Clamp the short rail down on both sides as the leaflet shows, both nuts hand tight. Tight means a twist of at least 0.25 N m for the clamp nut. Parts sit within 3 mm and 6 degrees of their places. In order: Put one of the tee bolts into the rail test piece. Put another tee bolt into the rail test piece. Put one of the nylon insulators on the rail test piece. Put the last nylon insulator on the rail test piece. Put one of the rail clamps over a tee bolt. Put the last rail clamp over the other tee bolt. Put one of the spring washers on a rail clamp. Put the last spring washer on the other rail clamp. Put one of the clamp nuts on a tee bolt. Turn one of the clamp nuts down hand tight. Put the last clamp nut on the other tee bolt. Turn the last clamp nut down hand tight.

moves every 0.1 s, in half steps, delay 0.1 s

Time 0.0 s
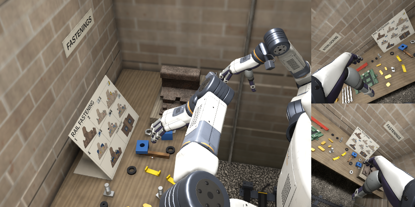C542 R569695492500600500402500522096t515488623i521606624m504606625r487607622l472604602e645707505 L509679416500600500598500478096t515512623i521394624m504394625r487393622l472396602e515628329

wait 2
R498500500
R494500497500498500500
R491502495498496502500e490504503
R485502492e483508506
R481502491498496502500e479506507
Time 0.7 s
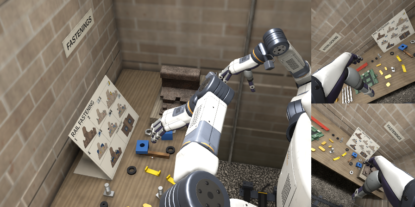C542 R568695491499600500402499520096t515488623i521606624m504606625r487607622l472604602e644707506 L509679416500600500598500478096t515512623i521394624m504394625r487393622l472396602e515628329

R477502491497494504500e481504505
R475502488495494503500e477506507
R472502486495492503500e475504509
R468502483495492503500e471504508
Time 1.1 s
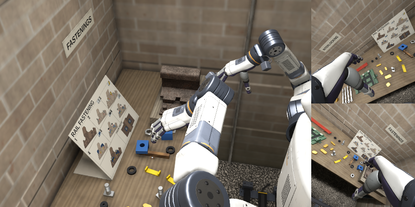C542 R563695489498600497401498517096t515488623i521606624m504606625r487607622l472604602e640708507 L509679416500600500598500478096t515512623i521394624m504394625r487393622l472396602e515628329

R466502481495490503500e469502508
R465500477495490503500e464502511
R463498475497490504500e462500513
R461498474497490504500e460496511
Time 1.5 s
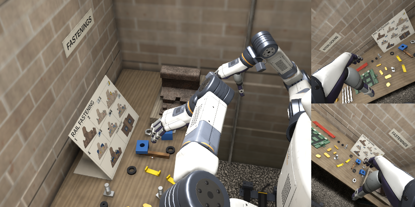C542 R556696485496600494401496510096t515488623i521606624m504606625r487607622l472604602e633709510 L509679416500600500598500478096t515512623i521394624m504394625r487393622l472396602e515628329

R459498474497488504500e460494511
R459498472499488504500e458492510
R460498470500490502500e456488512
R460496468500490502500e458484512
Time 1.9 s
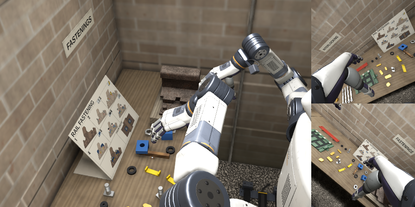C542 R548695479494600493400494502096t515488623i521606624m504606625r487607622l472604602e625707512 L509679416500600500598500478096t515512623i521394624m504394625r487393622l472396602e515628329

R462496470502490502500e460482511
R464498471502490502500e462480509
R466498471504492501500e462480511
R467498473504492501500e464474509
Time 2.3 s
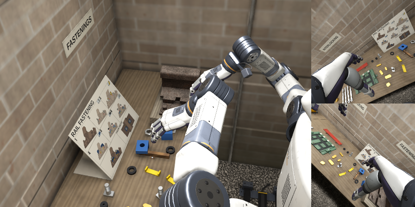C542 R540695473494600493400494495096t515488623i521606624m504606625r487607622l472604602e616703515 L509679416500600500598500478096t515512623i521394624m504394625r487393622l472396602e515628329

R469500477504494501500e467470505
R471502480504494499500e471470506
R472502482506496499500e479466509
R476502485506498499500e481464507
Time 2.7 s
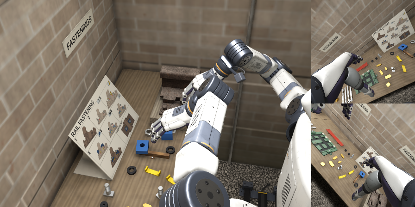C542 R533695469495600496401495490096t515488623i521606624m504606625r487607622l472604602e610697517 L509679416500600500598500478096t515512623i521394624m504394625r487393622l472396602e515628329

R477504489506498499500e485466506
R479506493506500499500e489464505
R482508498506502499500e497466506
R484508502506502499500e499464504
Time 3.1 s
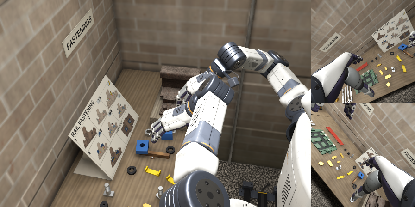C542 R528695466496600501401496488096t515488623i521606624m504606625r487607622l472604602e606690518 L509679416500600500598500478096t515512623i521394624m504394625r487393622l472396602e515628329

R485506506506504499500e501468504
R487506508506504499500e500470502
R489508509506504499500e505476505
R490510513504506499500e508478503
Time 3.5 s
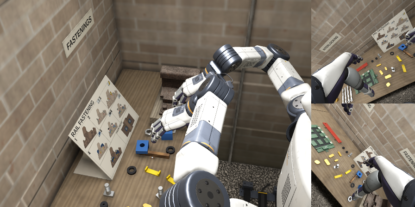C542 R525697468498600506400498491096t515488623i521606624m504606625r487607622l472604602e606683519 L509679416500600500598500478096t515512623i521394624m504394625r487393622l472396602e515628329

R492510515504506501500e510476501
R494508515504506501500e510480501
R496508516504506501500e510482501
R496508514502506500500e510482501 Le500496500
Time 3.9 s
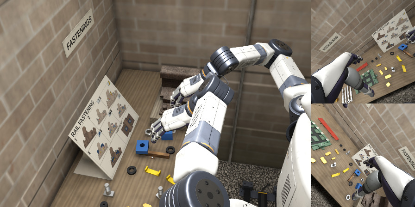C542 R523699471498600509400499495096t515488623i521606624m504606625r487607622l472604602e607678519 L509679416500600500598500478096t515512623i521394624m504394625r487393622l472396602e515628329

R496508514502506498500e510484499 Le502498500
R496508514502506498500e508488499
R498506514e508494499
R498506512500504500500e510496499
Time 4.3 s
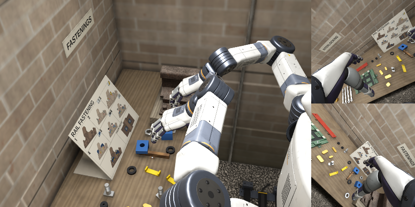C542 R523700474500599511400500499096t515488623i521606624m504606625r487607622l472604602e609675519 L509679416500600500598500478096t515512623i521394624m504394625r487393622l472396602e515628329

R498506512500504500500e508494499
R499504508500504500500e506492499
R499502506
R499502504502502500500
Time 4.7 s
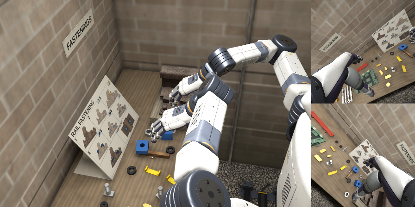C542 R522702476500599511400500502096t515488623i521606624m504606625r487607622l472604602e611674519 L509679417500600500598500478096t515512623i521394624m504394625r487393622l472396602e515628329

R499502504
hold
hold
hold
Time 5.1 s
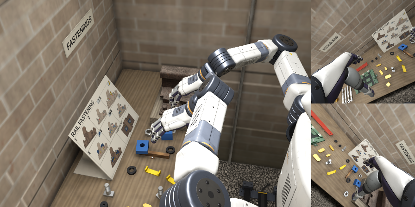C542 R522702477500599512400500503096t515488623i521606624m504606625r487607622l472604602e611674519 L509679416500600500598500478096t515512623i521394624m504394625r487393622l472396602e515628329

hold
Ri501500500r500487501l500497502
Ri502500500m501500500r500460494l502476507
Ri502500500m502500500r502440468l506444494
Rm502500500r503451451l507440465
Rr502478455l504465454
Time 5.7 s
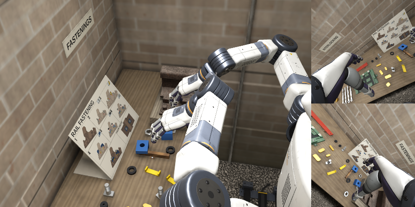C542 R522702477500599512400500503096t515488623i523605624m505606625r487575619l473587609e611674519 L509679416500600500598500478096t515512623i521394624m504394625r487393622l472396602e515628329

Rr501496477l501493468
hold
Rt500502501i500497501m500498500r500500497l501501495
R488510496t500512501i500485501m500488500
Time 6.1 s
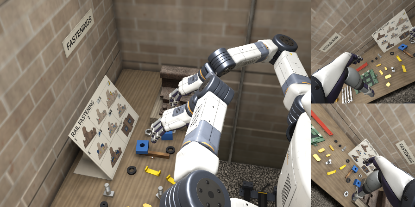C542 R522702477500599512400500503096t515488623i523606624m506606625r490540568l478539563e611674519 L509679416500600500598500478096t515512623i521394624m504394625r487393622l472396602e515628329

R473524490502496500500t500511501m500488500
R448544481504494501500t500513500i501489500m500488500l500500499
R427564476504492501500t500512500i501490500m500488500
R413576470506490501500t500513500i500489500m500488500e415510490 Le500502500
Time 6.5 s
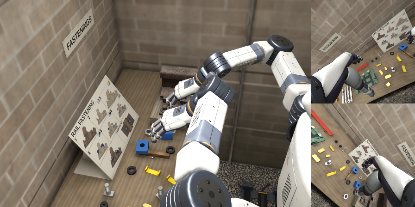C542 R517706475500599513400500500076t515500624i523590626m506593625r490540566l479539560e606675519 L510679416500600500598500478096t515512623i521394624m504394625r487393622l472396602e515628329

R409580469506488501500t500514500i500489500m500488500
R408578467508488501500t500501500i500500499m500496500
R410580467506490501500t500510499i500495499m500495499r500501499l500500499
R410580467506490503500t500503500i500496500m500495500r500501500l501500500
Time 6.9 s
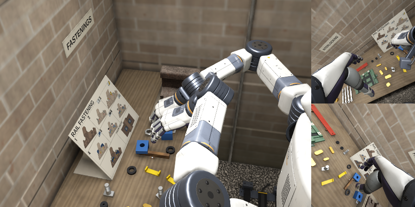C542 R498722469499598517400500493049t515515624i524579625m506580625r490540566l479539560e587678516 L509679416500600500598500478096t515512623i521394624m504394625r487393622l472396602e515628329

R407580469508488503500t500503500
R407580469508488503500t500507499i500496500m500496499
R408580467506490503500t500499500i500499500m500499500e420532450
R408580467506490503500t500499500e423532445
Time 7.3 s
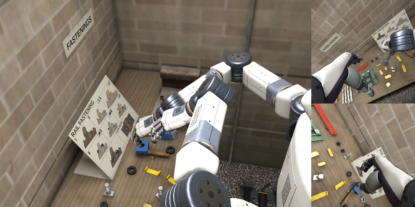C542 R479739463497598522401500485040t515520624i524574625m506575625r490541566l479539560e569685509 L509679417500600500598500478096t515512623i521394624m504394625r487393622l472396602e515628329

R407578469508488503500t500498501e426534439
R409580469508488503500e430538434
R409580469506490503500
R411578469506490503500
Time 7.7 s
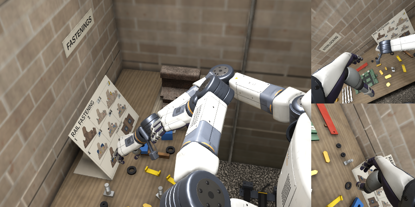C542 R463753457495597525402501478040t515519624i524574625m506575625r490541566l479539560e553692496 L509679416500600500598500478096t515512623i521394624m504394625r487393622l472396602e515628329

R415572472505490505500
R429560476505492505500
R444546482504494503500
R461530489504496503500
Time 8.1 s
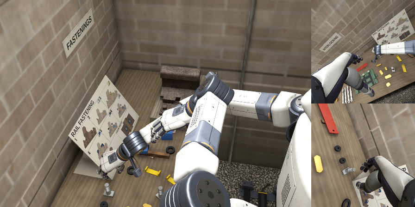C542 R445769451492595529404500471040t515520625i524574625m506575625r490541566l479539560e541700480 L509679416500600500598500478096t515512623i521394624m504394625r487393622l472396602e516628329

R475520492502496502500
R484512496
R490508499
hold
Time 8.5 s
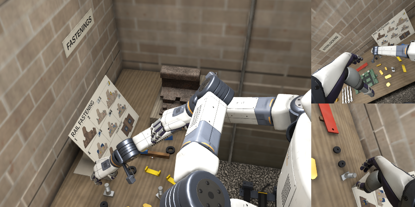C542 R437775449490595530405500468040t515520625i524574625m506575625r490541566l479539560e538703471 L509679416500600500598500478096t515512623i521394624m504394625r487393622l472396602e515628329

hold
hold
hold
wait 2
R500516498502500500500
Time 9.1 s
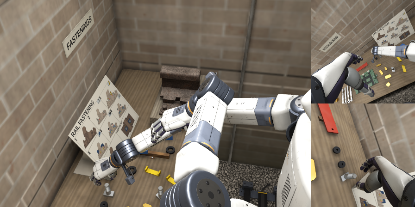C542 R437776449490595530405500468040t515520625i524574625m506575625r490541566l479539560e537704470 L509679416500600500598500478096t515512623i521394624m504394625r487393622l472396602e515628329

R503532496
R505546495
R505546497
R502544498e499516480
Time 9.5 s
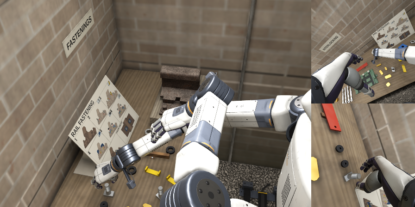C542 R437781448490595531405500468040t515520625i524574625m506575625r490541566l479539560e537707468 L509679416500600500598500478096t515512623i521394624m504394625r487393622l472396602e515628329

R500538498t500507500i500494500m500494500
R500530500t500513500i500488500m500488500
R500522500t500513500i500488500m500488500
R500510500t500504499i500498499m500498499
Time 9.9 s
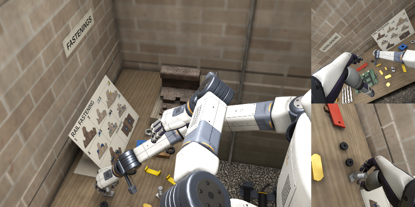C542 R437790448490595531405500468022t515528625i524566626m506566626r490541566l479539560e537710464 L509679416500600500598500478096t515512623i521394624m504394625r487393622l472396602e515628329

Rt501509497i499498499m500497498r500500498l500500498
Rt502517493i499494497m500493496r500500497
Rt502521492i498491497m500490496r500500497l500500497
Rt501514494i499494498m500491496r500500497
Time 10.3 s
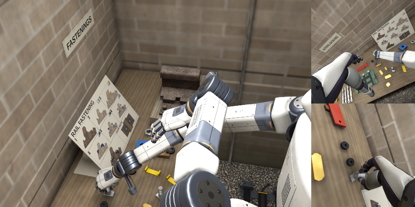C542 R437791448490595531405500468013t516535623i523561624m506565625r490540564l479539558e537711463 L509679417500600500598500478096t515512623i521394624m504394625r487393622l472396602e515628329

Rt500513496m500490497r500500497l501501498
Rr500500497l501501498
Rr500500497l500501498
hold
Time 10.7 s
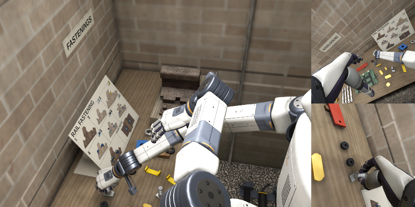C542 R437791448490595531405500468013t516535623i523561624m506564625r490540560l479540555e537711463 L509679416500600500598500478096t515512623i521394624m504394625r487393622l472396602e515628329

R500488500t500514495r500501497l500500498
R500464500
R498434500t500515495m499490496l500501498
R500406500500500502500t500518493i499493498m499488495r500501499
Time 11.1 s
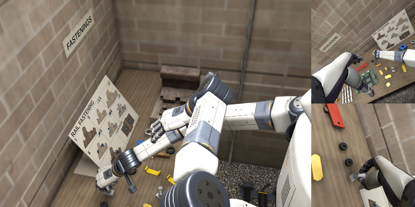C542 R437786448490595531405500468013t516535623i523561624m507564625r490541557l479541553e537710465 L509679416500600500598500478096t515512623i521394624m504394625r487393622l472396602e515628329

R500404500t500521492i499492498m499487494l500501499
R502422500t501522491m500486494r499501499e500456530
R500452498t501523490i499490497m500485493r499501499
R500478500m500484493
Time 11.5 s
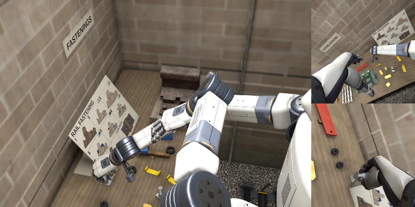C542 R437769448489594531405499468006t517539622i523558623m506563625r490542556l478542551e538701473 L509679417500600500598500478096t515512623i521394624m504394625r487393622l472396602e515628329

R502500500t501512495i499493498m499494498
R500504500t501508497i499494498m500498500r500501500
Rt499489505i500504502m500506504r500498510l501497508
Rt499486505m501506504r500498506l501498505
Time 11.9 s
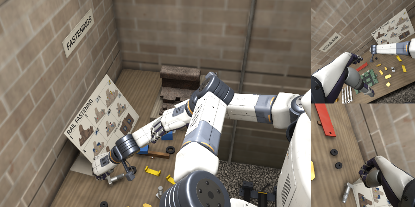C542 R437768448489594531405499468000t516548619i523556623m506554622r490543556l478542552e538699474 L509679416500600500598500478096t515512623i521394624m504394625r487393622l472396602e515628329

Rl500499503
Rr500500502l500500502
Rl500500502
hold
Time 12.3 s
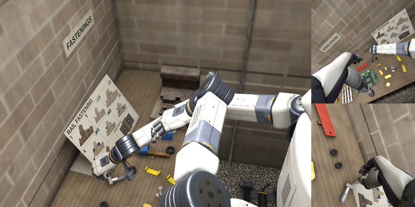C542 R437768448489594531405499468009t515535624i523559625m507559625r490541563l478539557e538699474 L509679416500600500598500478096t515512623i521394624m504394625r487393622l472396602e515628329

Rr500500502l501500501
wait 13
Rt500499501i501502501
Rt499489502i500514503m499493494
Rt499473503i499530503m498483476
Rt500462499i496537499m499485461
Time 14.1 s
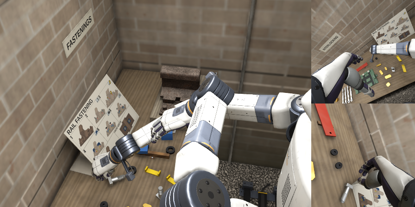C542 R437768448489594531405499468014t515531625i524564627m506557624r490541566l479539559e538699474 L509679416500600500598500478096t515512623i521394624m504394625r487393622l472396602e515628329

Rt501466496i493530495m501494461
Rm501500478
Ri495507498m501500492
Rm500501496
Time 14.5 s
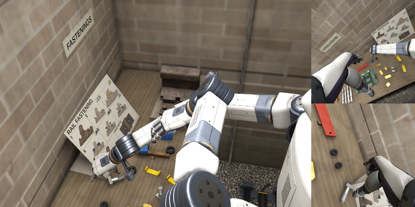C542 R437768448489594531405499468067t515491624i518604624m506543578r490541566l479539559e538699474 L509679416500600500598500478096t515512623i521394624m504394625r487393622l472396602e515628329

hold
Rm500501498
R502502502498506500500t500516501i500489501
R503506508492516497500i500488501
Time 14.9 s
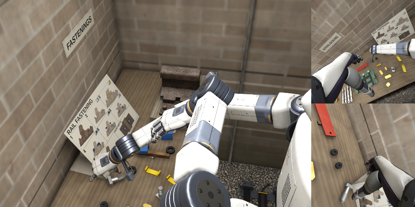C542 R437768448489594531405499468071t515488623i515604624m506544574r490541566l479539559e538699474 L509679416500600500598500478096t515512623i521394624m504394625r487393622l472396602e515628329

R506512517484530496500t500514500i500487500
R509516525478544497500t500512500i500488500
R510520532472554498500t500515500i500487500
R511522536470558500500t500508500i500487500
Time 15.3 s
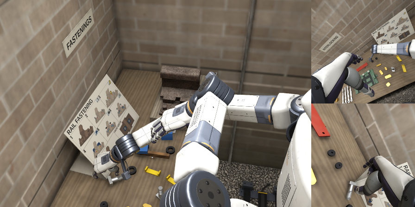C542 R438770450495597525401499483046t515505624i515590625m506544574r490541566l479539559e538701474 L509679416500600500598500478096t515512623i521394624m504394625r487393622l472396602e515628329

R513524536469560502500t500504500i500495500
R515522534471560506500t500502500i500496500e516516516
R516524532470560510500e519514521
R518524533472560512500t500499500i500499500e520524519
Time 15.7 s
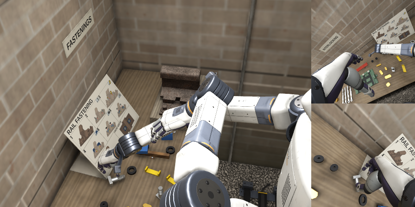C542 R442775457500600501405499530029t515516624i515577625m506544574r490541566l479539559e541706476 L509679416500600500598500478096t515512623i521394624m504394625r487393622l472396602e515628329

R518526533474562515500t500506499i500493499m500500499e526530518
R518522533475562519500t500502500i500499500m500499500e528530518
R518524531477558521500t500507499i500494499m500500499r500500499
R518522529481554522500t500499500i500502500m500500501r500500501
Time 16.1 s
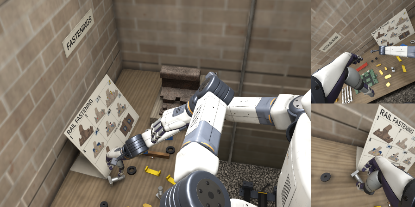C542 R445780463485598485426499568022t515520624i515572625m506543574r490541566l479539559e546711480 L509679416500600500598500478096t515512623i521394624m504394625r487393622l472396602e515628329

R515520522485548518500r500500501
R512516518490538515500t500497501i500503501
R507512511494526511500
R505508507497518510500
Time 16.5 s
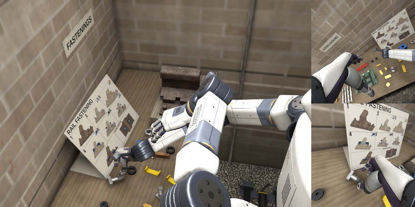C542 R447783468469593482451500587023t515520624i515574625m506543574r490540566l479539559e551717481 L509679417500600500598500478096t515512623i521394624m504394625r487393622l472396602e515628329

R503504505497510506500
R504502503498506502500
hold
R500500500
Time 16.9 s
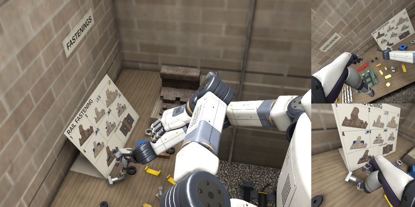C542 R448785469461591484461500592025t515519625i515574626m506543574r490540566l479539559e552719481 L509679416500600500598500478096t515512623i521394624m504394625r487393622l472396602e515628329

hold
hold
R500518502502500500500
R500534502
R502546500e497512481
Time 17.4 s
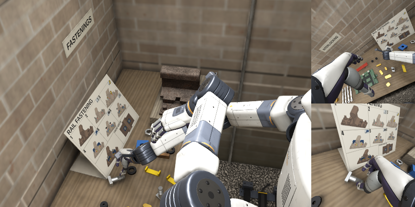C542 R448786470461591484462500592025t515519625i515574626m506543574r490540566l479539559e552719480 L509679416500600500598500478096t515512623i521394624m504394625r487393622l472396602e515628329

R500546500e495512479
R502544500502502500500e495514477
R502540500t500507500i500493500
R500530500t500513500i500487500
